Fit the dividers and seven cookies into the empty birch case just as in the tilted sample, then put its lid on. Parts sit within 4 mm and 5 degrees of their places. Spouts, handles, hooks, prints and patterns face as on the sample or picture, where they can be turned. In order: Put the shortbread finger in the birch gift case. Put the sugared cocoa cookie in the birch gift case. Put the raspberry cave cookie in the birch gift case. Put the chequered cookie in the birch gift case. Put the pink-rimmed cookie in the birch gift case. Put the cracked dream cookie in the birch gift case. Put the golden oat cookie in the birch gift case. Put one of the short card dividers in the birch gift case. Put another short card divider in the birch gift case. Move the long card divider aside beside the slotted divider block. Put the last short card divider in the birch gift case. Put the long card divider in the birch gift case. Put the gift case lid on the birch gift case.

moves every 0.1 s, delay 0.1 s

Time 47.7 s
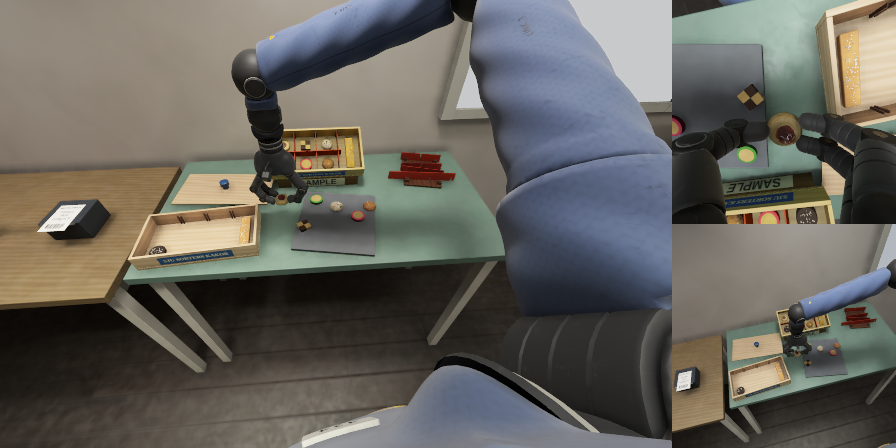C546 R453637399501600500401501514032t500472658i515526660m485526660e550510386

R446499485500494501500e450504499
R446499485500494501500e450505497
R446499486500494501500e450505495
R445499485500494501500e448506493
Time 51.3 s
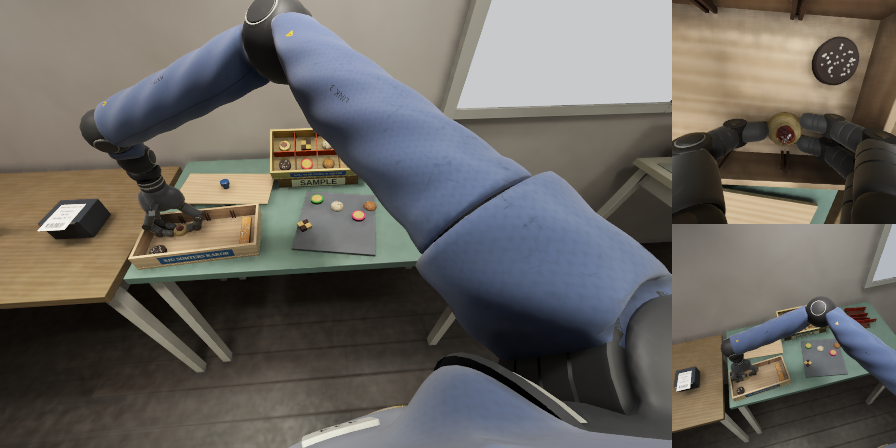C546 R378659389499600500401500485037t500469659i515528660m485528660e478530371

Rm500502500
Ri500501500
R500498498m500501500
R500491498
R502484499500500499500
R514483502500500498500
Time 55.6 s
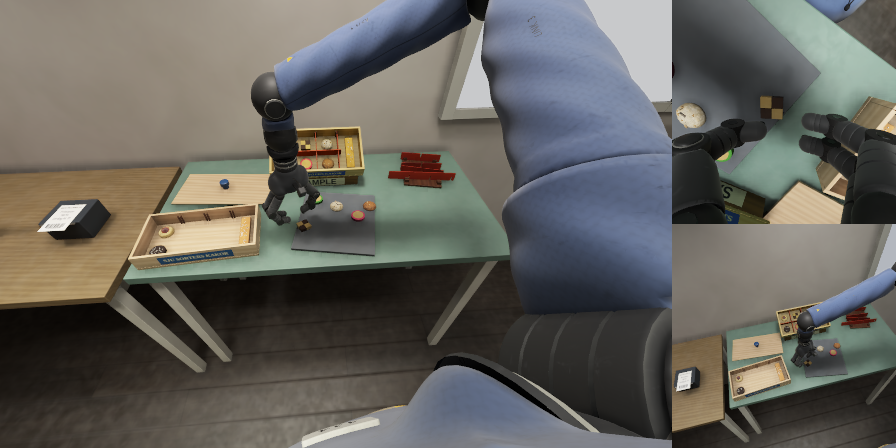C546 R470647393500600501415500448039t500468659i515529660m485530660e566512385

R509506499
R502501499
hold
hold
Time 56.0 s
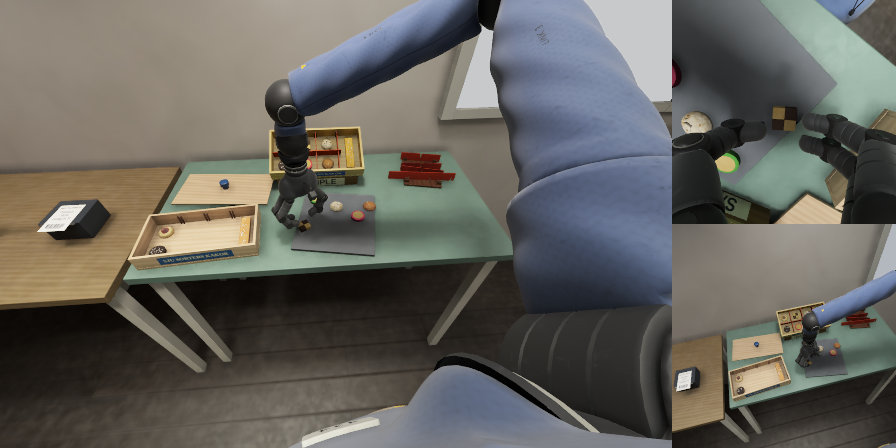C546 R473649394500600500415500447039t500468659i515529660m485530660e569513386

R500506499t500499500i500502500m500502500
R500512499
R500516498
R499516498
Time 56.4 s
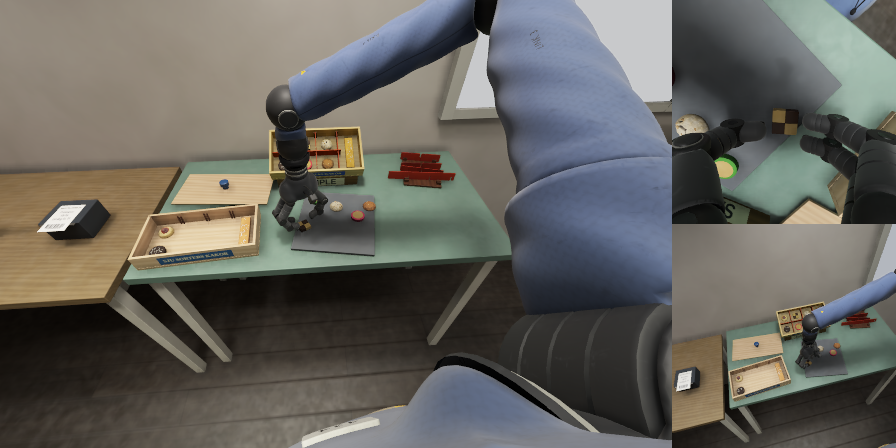C546 R473654394501600500415500447042t500467659i515531660m485531660e568516387

R500513498
R500510499e499507502
R500504499e500503501
R500500499500499500500e501503501
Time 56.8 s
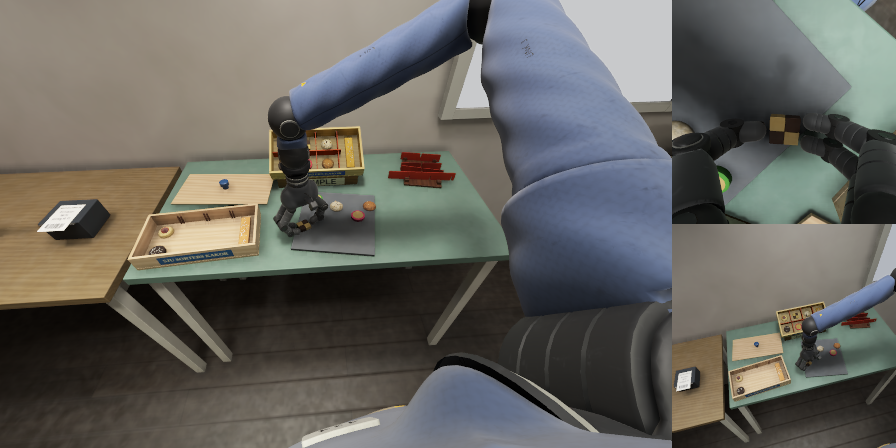C546 R473658393500600500415500447042t500467659i515531659m485532660e567519387

Re502503501
hold
Rt500505500i500496501m500495500
Rt500506500
Ri500495501m500499500
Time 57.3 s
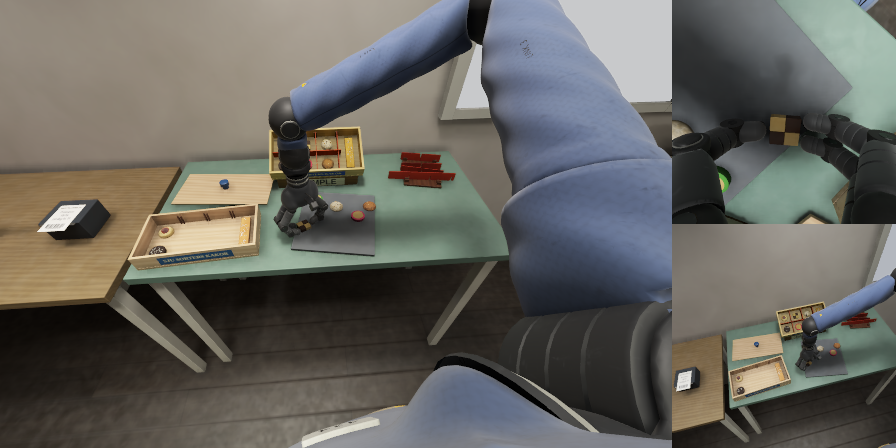C546 R473659394500600500416500446039t500469659i515530660m485531661e567519388

Rt500503500i500495500
Rt500498500i500499500m500498499
Rt500500499i500498499m500496498
Rt500502498i500497499m500494498
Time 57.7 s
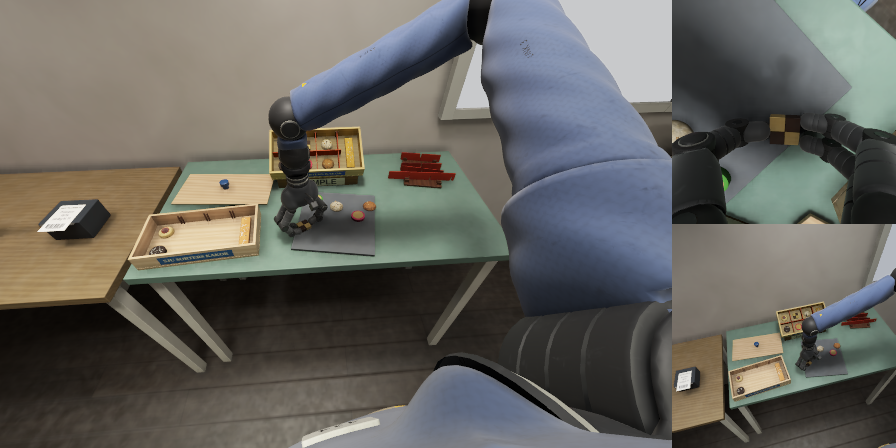C546 R473658394500600500416500446035t500471659i515528660m485530661e567519388

hold
Rt500504499i500497499m500494498
Ri500497499m500494498
Rt500503499
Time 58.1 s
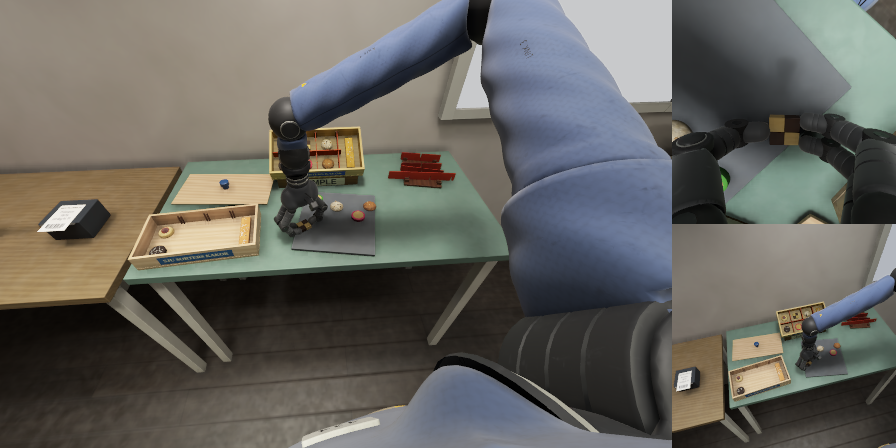C546 R473659394500600500416500446033t500473658i515527660m485529660e567519388

hold
hold
R499491499
R499482499
R499469499500502500500m500496499e507484494
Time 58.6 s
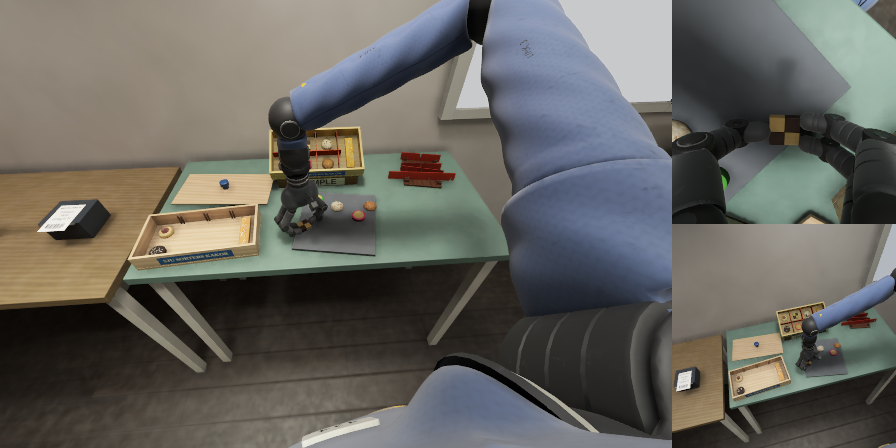C546 R473657393500600500416500446032t500472658i515527660m485527660e568517387

R498460498500503500500t500502499m500497499e507478492
R487456497500504500500e497478493
R474460496500506500500e484480495
R460475494500507500500t500503499i500497499
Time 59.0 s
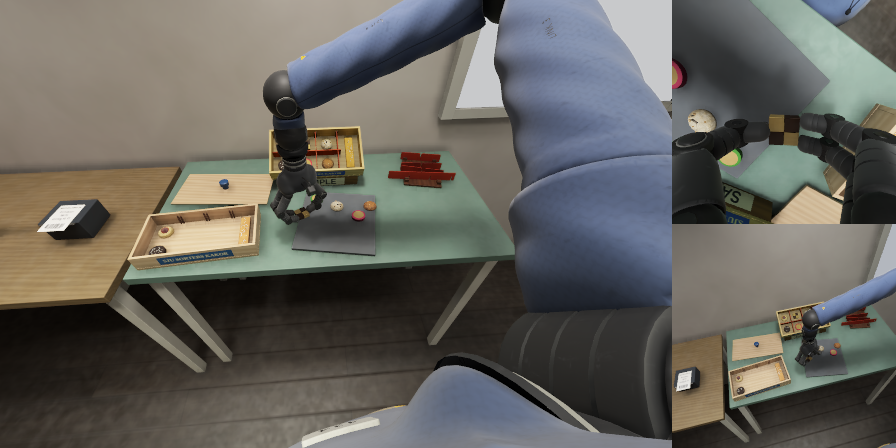C546 R470641393500600500413500451033t500472658i515527660m485527660e566508384

R451488494500507500500
R447497492500507499500e449503504
R447500492500507500500i500498499e449504502
R447500492501507500500i500497499
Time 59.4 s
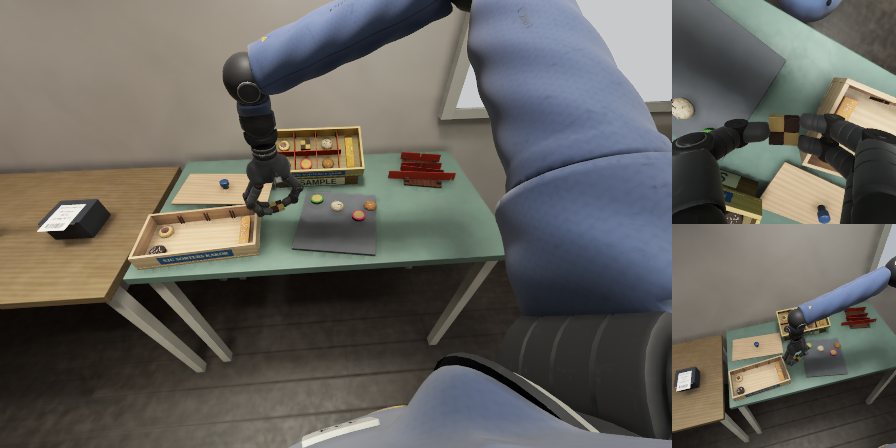C546 R450636391501600500408500460033t500472658i515527660m485527660e547507385

R448499492501507501500
R448498492500507501500t500504499
R447500492500507501500e452509496
R447499493501507501500e451506493
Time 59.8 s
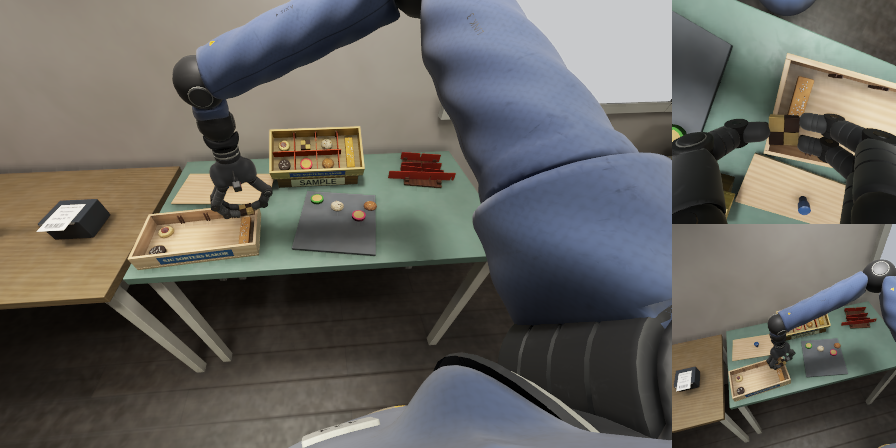C546 R428636388500600499405500470032t500472658i515527660m485527660e526510384

R447499492501507500500t500503499e451508492
R447499492500507500500m500497500e452511491
R447500492501507501500e452512489
R450500492501507501500e455513488
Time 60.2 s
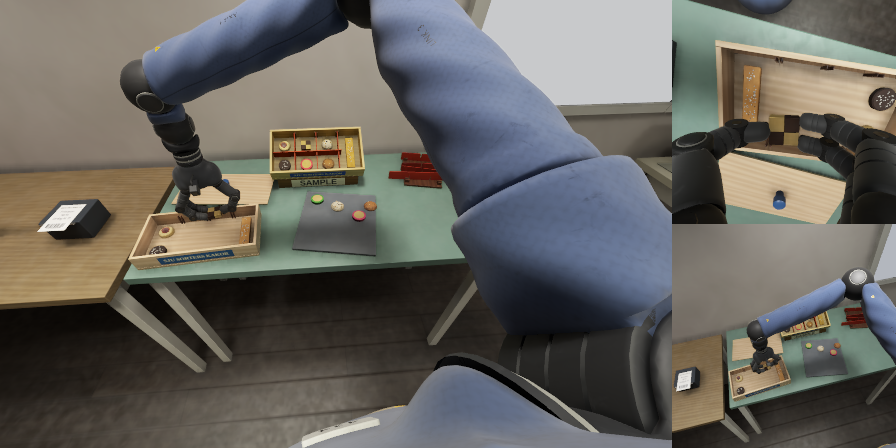C546 R406637386501600499402500480032t500472658i515527660m485527660e506513380

R454499492501506501500m500497499e458511487
R465499495501504501500t500504499i500496499m500496499e468509489
R476498496501503501500t500503499i500497499m500497499e477507492
R488499497
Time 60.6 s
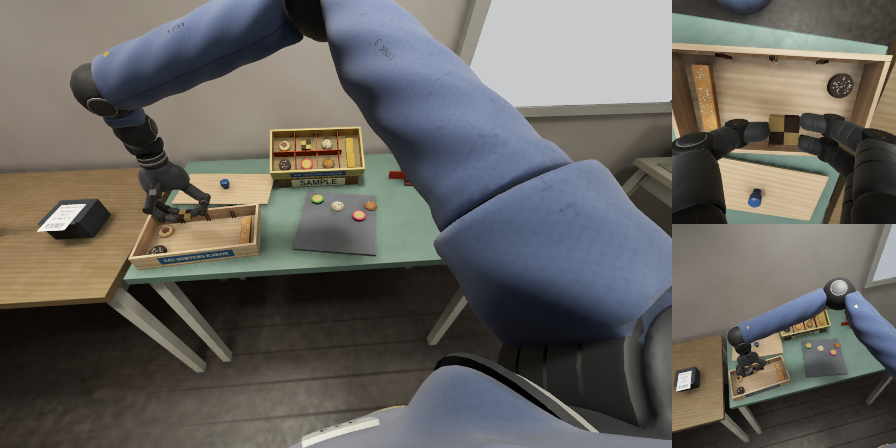C546 R389637384500600500401500487032t500472658i515526660m485527661e492516375

hold
hold
hold
hold
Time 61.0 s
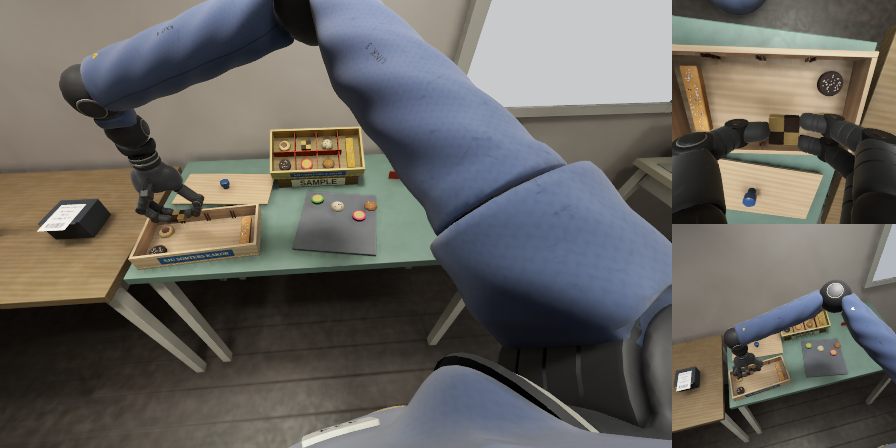C546 R387637384500600500401500489032t500472658i515526660m485527661e491516375

R498506506
R498514512
R497526516
R497534516500500500500
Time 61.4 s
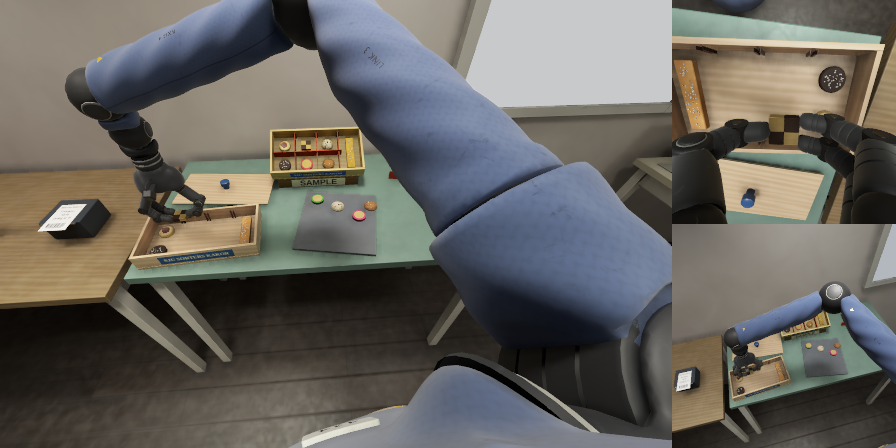C546 R387641387500600500401500488032t500472658i515526660m485527661e490521376

R498536509e489524501
R500531502e491521501
R500522499t500504499i500496499
R500515498i500497499
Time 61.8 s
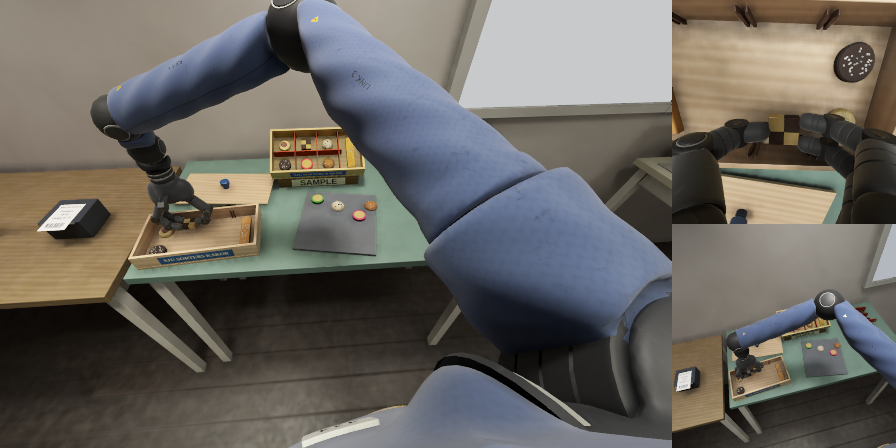C546 R386656391500600500401500488032t500472658i515526660m485527661e487529376

R500506499t500503499
hold
R500499499
hold
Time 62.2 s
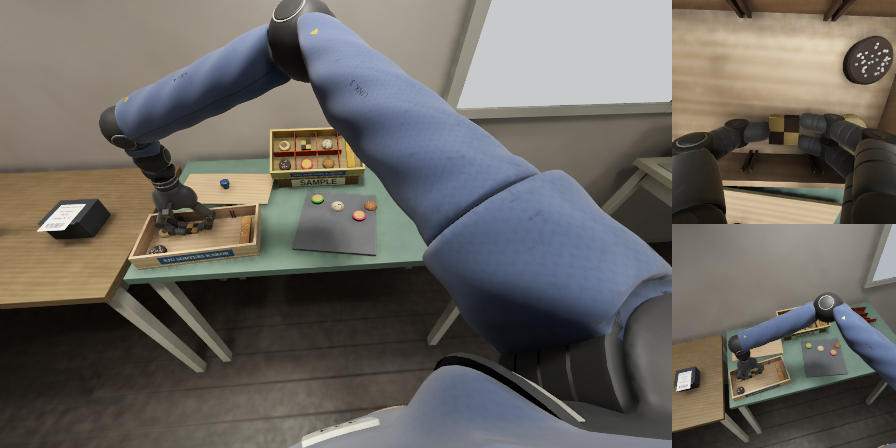C546 R386659391500600500401500488032t500472658i515526660m485527661e487531377

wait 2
Rt500501500i500499500m500499500
Rt500501500i500499500m500499500
Rt500499500i500502500m500502500
Rt500497500i500503500m500503500
Rm500503500
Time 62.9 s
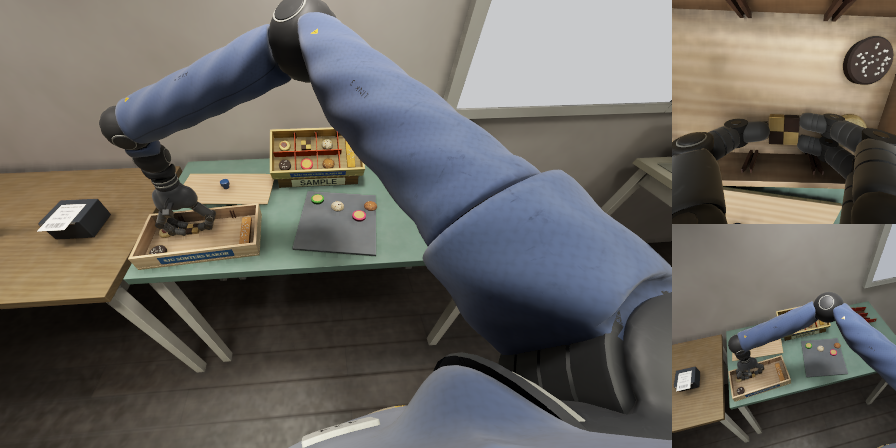C546 R386659391500600500401500488034t500471659i515528660m485528661e487531377

hold
Rm500502500
hold
R500494499
R500484499
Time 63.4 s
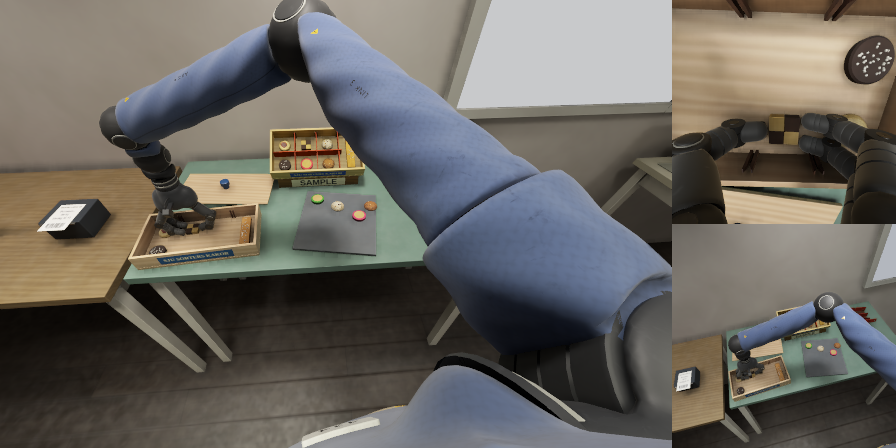C546 R386659391500600500401500488039t500469659i515530660m485530660e487530377

R500470499
R502457499e503474495
R514457501m500499500e514473500
R533472502e531481509
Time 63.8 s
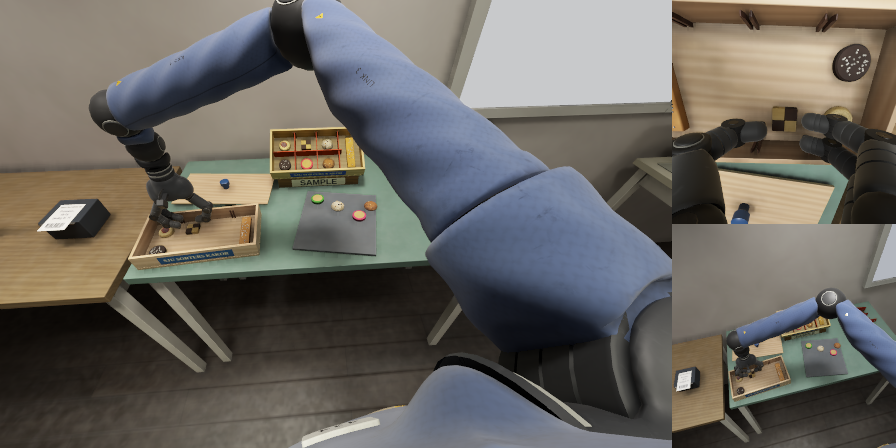C546 R387645391499600500401499488039t500469659i515530660m485531660e492520376

R549489505e544491516
R556497506e549494517
R556499505499499499500e549495515
R556499505e549496513
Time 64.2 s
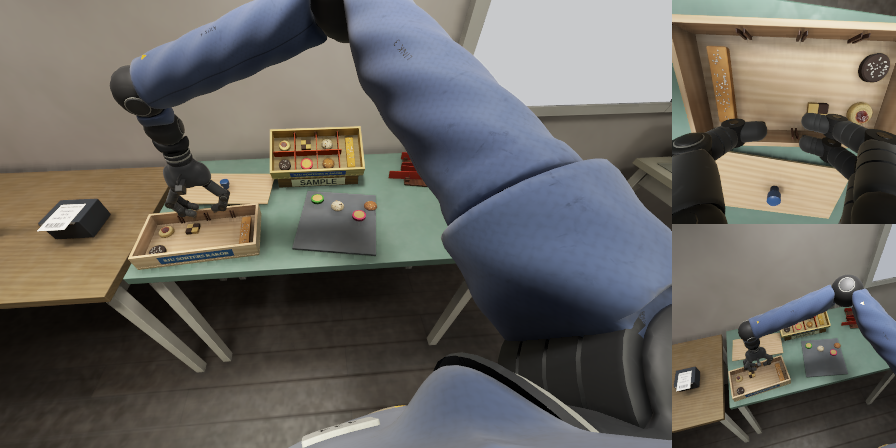C546 R407641393499600500401499488039t500469659i515530660m485530660e512515382

R555499505e549497511
R555500504e550499510
R555500504e551500508
R556500505e551498505
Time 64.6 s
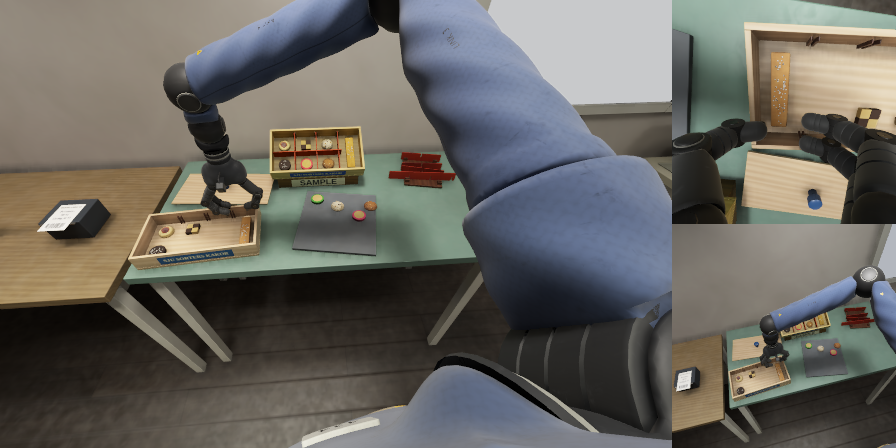C546 R431641395499600500401499487039t500469659i515530660m485530660e535514386

R555500505500499499500
R555499505
R556500505e552501500
R555499505e551500497
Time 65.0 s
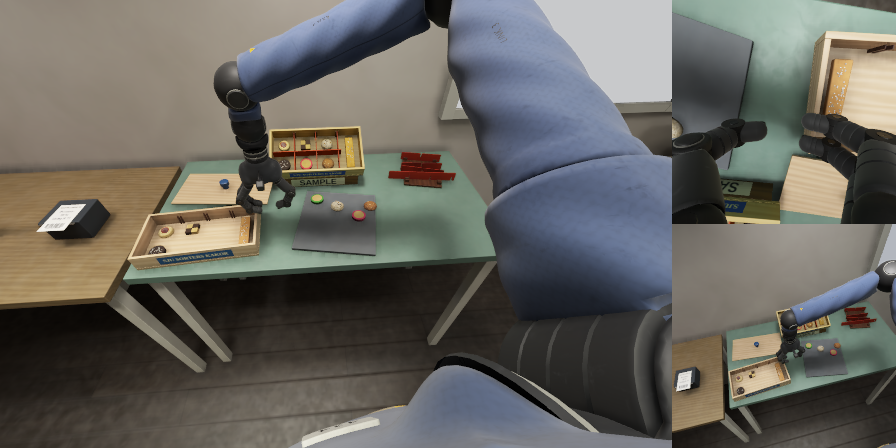C546 R454641398500600500401500487039t500469659i515530660m485530660e557513387

R556499505e552501495
R556499505499499499500e552503494
R556499505e551503492
R556500505e552502489
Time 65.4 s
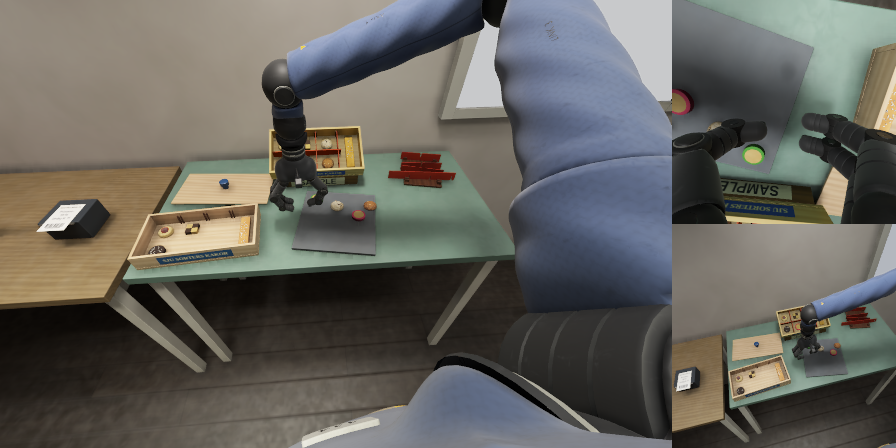C546 R478642400500600500401500486039t500469659i515530660m485530660e579513383

R555500505
R555500505500499499500
R553504505e548509486
R550511504e543512487
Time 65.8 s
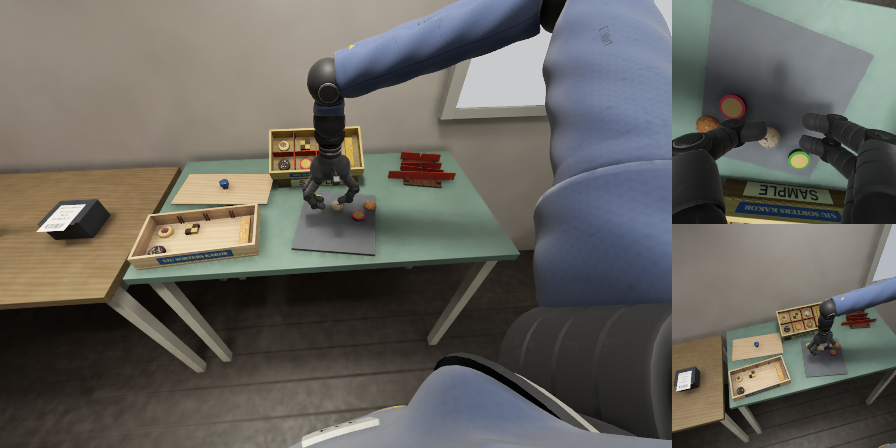C546 R501642403500600500401500485039t500469659i515530660m485530660e600515377

R539514503e532513490
R528514502e523511493
R514509501
R506503499
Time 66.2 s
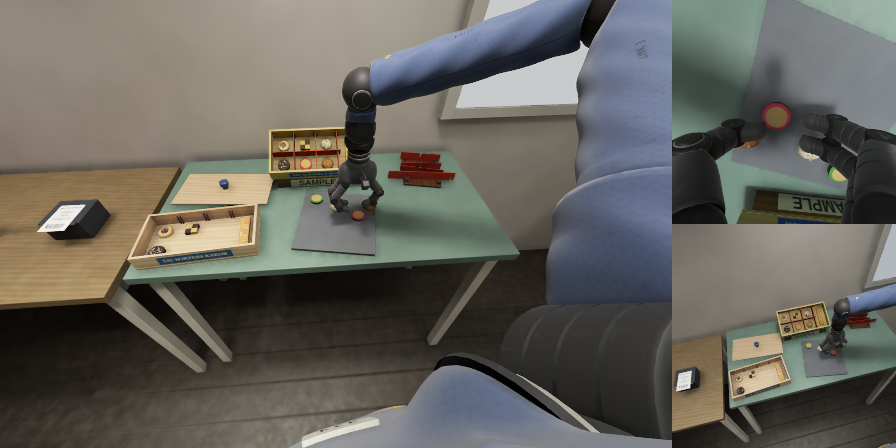C546 R516648404500600500401500485039t500469659i515530660m485530660e610519374

hold
hold
R499499499
R499502499t500497500i500504500m500504500e502510502
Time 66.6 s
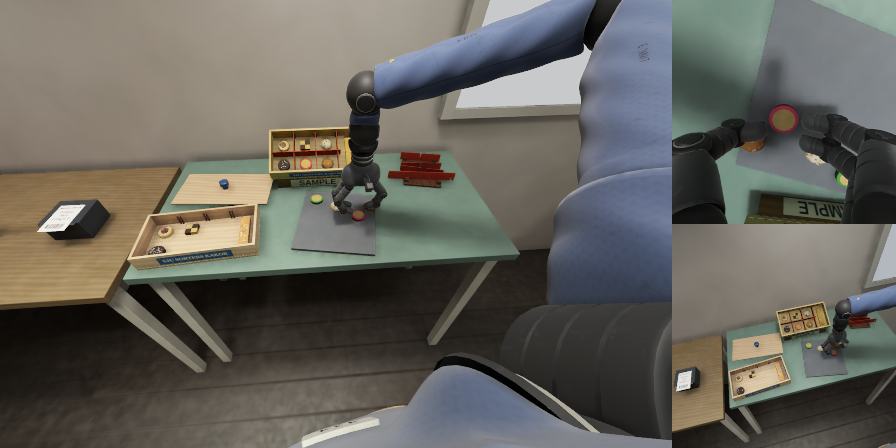C546 R517649404500600500401500485039t500469659i515530660m485530660e610519374

R500508500e506520503
R501514499t500497500e505523504
R501517499e504516503
R500515499
